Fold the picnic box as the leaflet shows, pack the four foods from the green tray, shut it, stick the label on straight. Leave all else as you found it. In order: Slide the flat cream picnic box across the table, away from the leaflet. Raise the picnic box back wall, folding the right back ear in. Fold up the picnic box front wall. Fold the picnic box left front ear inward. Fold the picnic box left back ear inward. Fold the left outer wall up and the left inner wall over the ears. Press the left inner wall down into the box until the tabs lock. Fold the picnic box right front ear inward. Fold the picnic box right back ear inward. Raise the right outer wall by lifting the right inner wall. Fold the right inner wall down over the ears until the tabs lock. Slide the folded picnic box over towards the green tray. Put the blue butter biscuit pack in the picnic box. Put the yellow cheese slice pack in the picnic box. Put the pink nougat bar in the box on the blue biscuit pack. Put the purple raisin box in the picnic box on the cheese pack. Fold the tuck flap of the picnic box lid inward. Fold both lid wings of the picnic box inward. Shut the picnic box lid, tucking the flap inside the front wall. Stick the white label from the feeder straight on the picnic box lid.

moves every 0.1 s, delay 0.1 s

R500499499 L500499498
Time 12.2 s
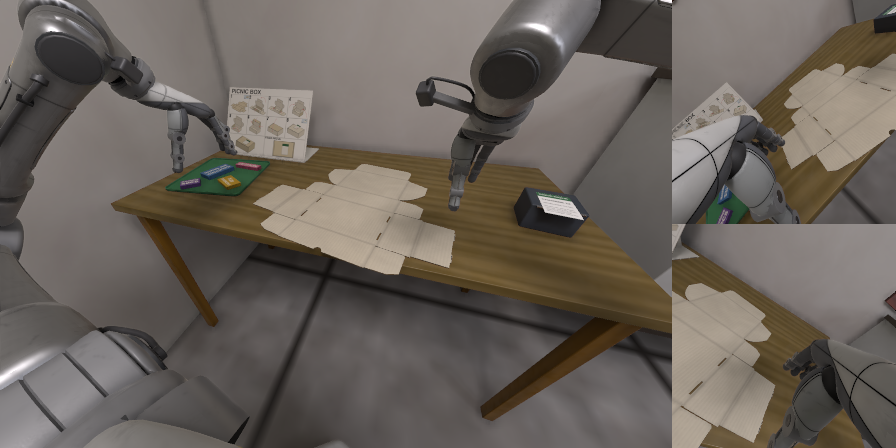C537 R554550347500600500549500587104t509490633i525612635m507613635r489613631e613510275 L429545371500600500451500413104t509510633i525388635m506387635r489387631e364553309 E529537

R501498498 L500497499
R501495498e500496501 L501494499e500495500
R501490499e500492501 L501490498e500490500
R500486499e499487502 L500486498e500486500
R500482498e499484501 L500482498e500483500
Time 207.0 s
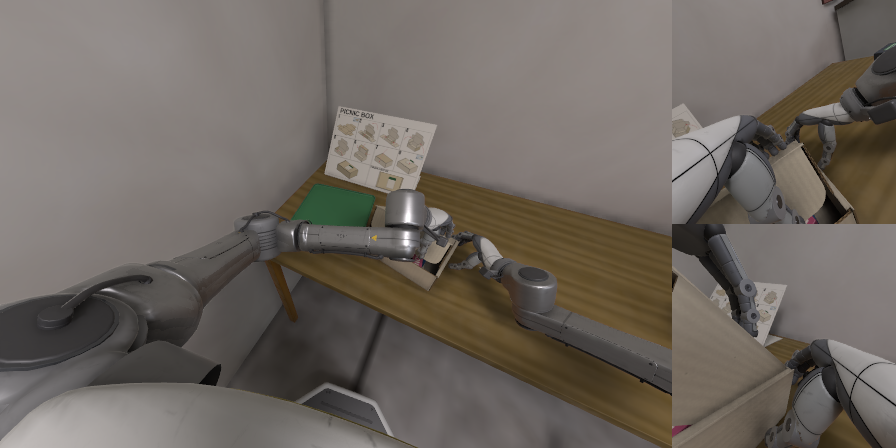C547 R591648356461583541530469590069t512509634i525593635m506594636r488594631e644586241 L568627348523597496426515434089t510502634i525397635m506396636r489397631e451605337 E517547

L498516499501500498500i500503501m500501500r500501500
L497511499t500493501i499506501m500503500r500505500
Lt500492501r500501500
L499504500t500492501r500501500
Lt500494501m500504501r500501500
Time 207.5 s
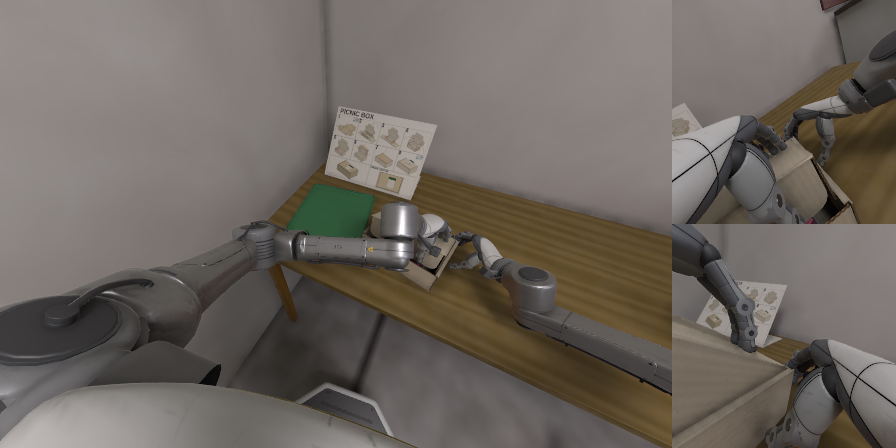C547 R592648356461583541530469590069t512509634i525593635m506594636r488594631e644586241 L568631348527596498427519435087t510500634i525398635m507395635r489398631e449609334 E517547

Lt500495501r500502500
Lt500496500
L499505500497500504500t500498500i500502500m500502500r500501500
L500506500494500506500t500500499i500499500m500500499r500499500
L498506499492499508500t500501500m500499500
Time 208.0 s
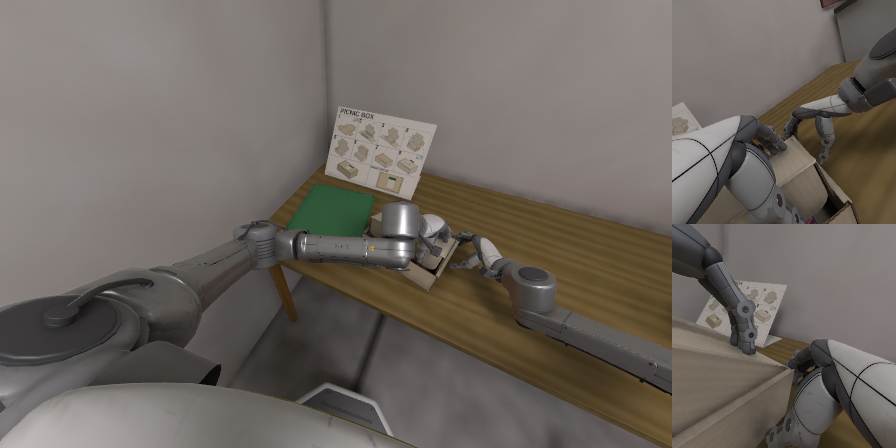C547 R592648356461583541530469590069t512509634i525593635m506594636r488594631e644586241 L568632348525597497426517435087t510500634i525399635m507395635r489399631e450609334 E517547

L495506496492499509500i500498500m500499501r500498500e509486509
L493505494493500510500t500499501i500499500
L491504492495500510500i500499500m499502501
L490502491494500511500m499505501
L491500490491500511500m499507501
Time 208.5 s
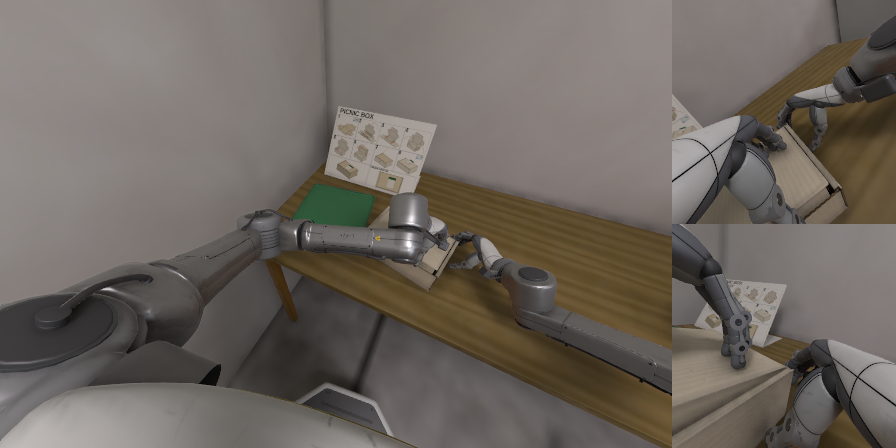C547 R591649356461583541530469590069t512509634i525593635m506594636r488594631e644586241 L565633346513599489426502433094t510502634i525396635m507387634r489394631e452604337 E517547

L493499493490500510500t500499500m499508501
L495500495492500508500m499508501
L497500497495500505500
Lm499505501
hold
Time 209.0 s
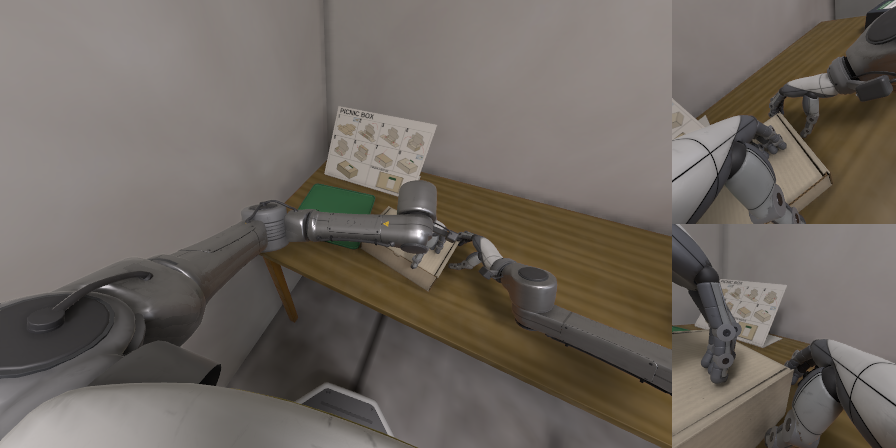C547 R591648356461583541530469590069t512509634i525593635m506594636r488594631e644586241 L562633342498597476427483434090t510501635i525396635m506393634r489396631e456599340 E517547

hold
R504496503t500501500i500498500m500498500r500499500 L498497499t500501499i500502500m500505501r500501500
R511491505t500504500i500497501 L498490498t499500500m500503501
R519478497t500501500i500499500m500499500 L497480499t500490501i499507501m500503500
R523466485r500499500 L495473501t500499500i499500500m500499500
R528463478502501498500e513469473 L489473511500501498500t500502499i500498500
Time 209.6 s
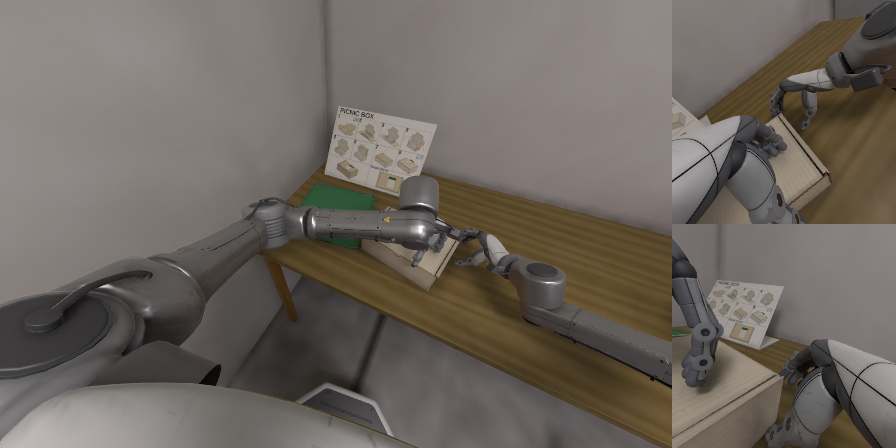C547 R596644356461583541530469590065t512511634i525591636m506592636r488593631e646582239 L561629342498597476427482434084t510499635i525399636m506398635r489397631e457597340 E517547

R532468477505503496500t500501500i500498500m500498500r500498500e509479468 L483477524500501497500
R537477477508505493500t501505500i500494500m500495500r500495500e504495461 L477483537500502497500
R542485477511507491500t501508500i500491500m500491500r500492500e499509457 L474487545500502496500
R544489476513508490500t502510500i500490500m500490500r500490500e495517456 L473488547500502496500
R545491476513509489500t502510500i500490500m500489500r500490500e491523456 L472489547500502496500
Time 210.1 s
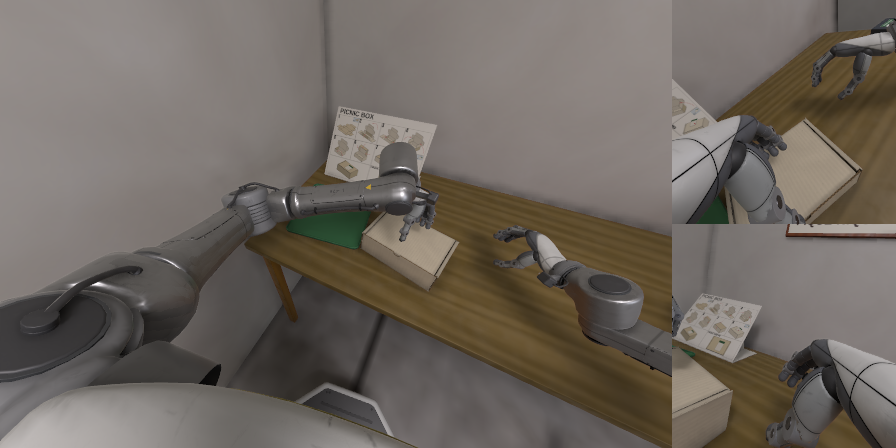C547 R616629345473581553532456584056t513515634i525586635m506587636r488587631e650573220 L553618357502597476424485436087t510501634i525397636m506397635r489397631e446590345 E517547

R544492477513509489500t502510500i500490500m500490500r500490500 L472488547501502496500
R540492479512508490500t502509500i500496500m500494500r500495500e480542461 L472488547501502496500
R532495483509506493500t500503500i500496500m500495500r500495500e477545469 L473488547501501496500
R521498488506504495500t500503500i500496500r500496500e479539480 L473489547500501495500
R510499494503503497500t500503499i500497500m500498499e486525491 L472489547500502496500
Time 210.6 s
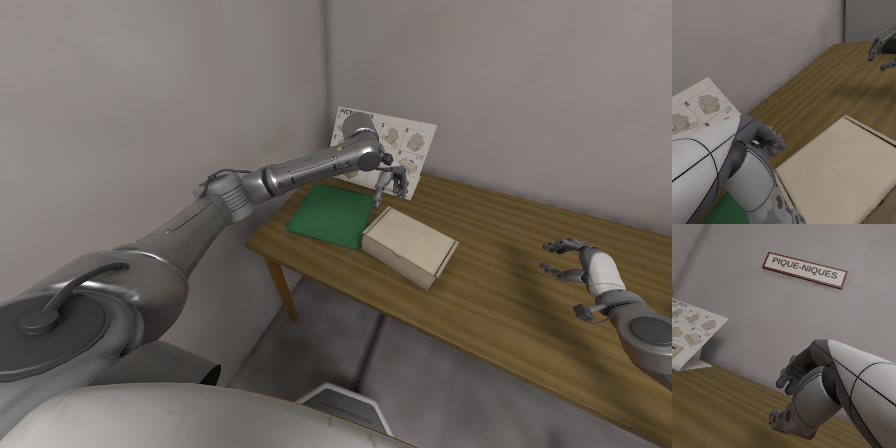C547 R638624335494571570533435568030t515528634i525574635m506574636r489575631e643589198 L540613381507597476421491439087t510501634i525397636m506397635r489397631e434584348 E517547

R503500498t501515496i499492498m500495498e494511499 L472489547501502496500
Rt500501500i500499500m500499500e499504502 L473488547501502496500
R499499499t500504499i500497499m500499500 L473489546501501496500
Rt499494502i500503501m500502501 L473488545501501496500
Ri500503501 L475489541501502496500
